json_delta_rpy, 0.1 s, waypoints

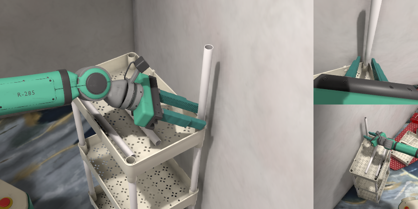R 311 -636 659, 51 -71 -48, -82 -57 -3, 43. Camera -338 -874 1368, 63 34 -70, 48 -88 0

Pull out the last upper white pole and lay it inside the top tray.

{"arm": {"position": {"x": 4.1, "y": -4.7, "z": -2.2}, "rotation": {"roll": -3.5, "pitch": -0.5, "yaw": 1.4}}}
